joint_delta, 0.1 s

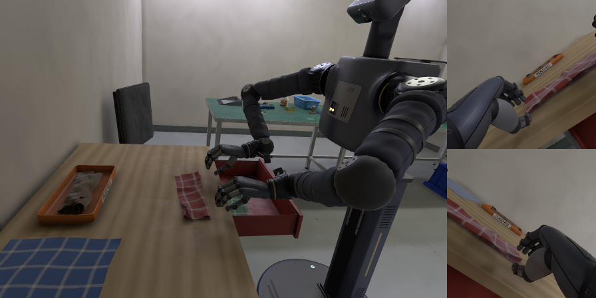R joints 66 43 -121 120 -33 -83 117, 495 -135 845, 64 6 -77, 76 8 64, 27, tips 15 26 124, 21 68 126, 4 68 125, -12 67 122, -27 70 109. L joints 67 36 -123 119 -30 -87 118, 492 100 844, 64 -8 -77, -76 9 -64, 27, tips 15 -26 124, 21 -67 125, 4 -67 125, -12 -68 121, -28 -70 109. Torso joints 698. Base. Camera 650 769 1279, -19 -91 -36, -98 17 9

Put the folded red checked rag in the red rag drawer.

R499501500503499498498501t500500499i500500500m500500500r500500500 L500502500505499498498501t500501500i500500500m500500500r500500500l500500500 B500500500
